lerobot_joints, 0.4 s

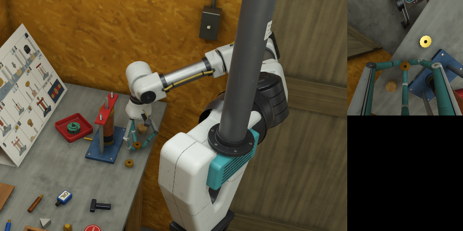R joints 62 61 -92 113 66 -72 24, 475 -298 833, 0 0 -100, 83 55 0, 25, tips 0 -19 199, 17 10 199, -17 10 200. Torso joints 465. Base. Camera -365 636 2078, 45 -60 -66, -76 -65 8
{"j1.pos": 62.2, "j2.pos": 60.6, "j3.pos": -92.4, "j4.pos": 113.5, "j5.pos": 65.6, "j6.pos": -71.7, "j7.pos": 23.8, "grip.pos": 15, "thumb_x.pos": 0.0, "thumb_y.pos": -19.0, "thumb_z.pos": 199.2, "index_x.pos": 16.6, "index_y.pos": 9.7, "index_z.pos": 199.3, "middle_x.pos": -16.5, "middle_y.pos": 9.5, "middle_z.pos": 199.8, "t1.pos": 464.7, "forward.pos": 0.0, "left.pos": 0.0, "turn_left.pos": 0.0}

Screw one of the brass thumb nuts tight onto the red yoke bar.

{"j1.pos": 62.2, "j2.pos": 60.6, "j3.pos": -92.4, "j4.pos": 113.5, "j5.pos": 65.6, "j6.pos": -71.7, "j7.pos": 23.8, "grip.pos": 5, "thumb_x.pos": 0.0, "thumb_y.pos": 0.0, "thumb_z.pos": 192.8, "index_x.pos": -7.6, "index_y.pos": -4.4, "index_z.pos": 189.2, "middle_x.pos": 7.0, "middle_y.pos": -4.0, "middle_z.pos": 189.8, "t1.pos": 464.7, "forward.pos": 0.0, "left.pos": 0.1, "turn_left.pos": 0.0}
